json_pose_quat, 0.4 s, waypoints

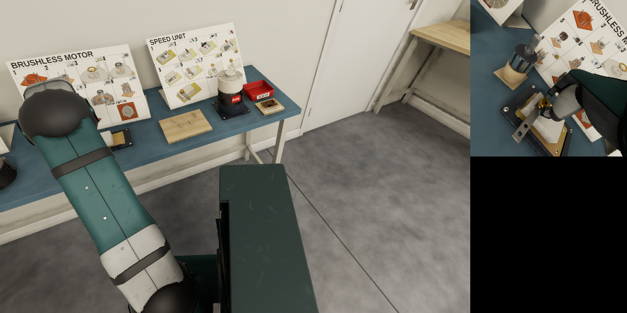R 470 -550 63, 1 -1 -100, 58 -81 2, 9, tips 13 30 125, 17 63 126, 7 45 69. Base. Head -92 48. Camera -63 94 641, -2 -67 -74, -100 4 0
{"arm": {"position": [0.470, -0.550, 0.063], "rotation": [0.008, 0.953, 0.304, 0.003], "gripper": 0.009, "thumb": [0.013, 0.030, 0.125], "index": [0.017, 0.063, 0.126], "middle": [0.007, 0.045, 0.069]}, "base": [0.000, 0.000, 0.000], "head": [-1.607, 0.836]}

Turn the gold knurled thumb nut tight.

{"arm": {"position": [0.470, -0.549, 0.063], "rotation": [0.007, 0.952, 0.305, 0.005], "gripper": 0.017, "thumb": [0.015, 0.025, 0.124], "index": [0.015, 0.069, 0.125], "middle": [0.007, 0.045, 0.068]}, "head": [-1.605, 0.837]}
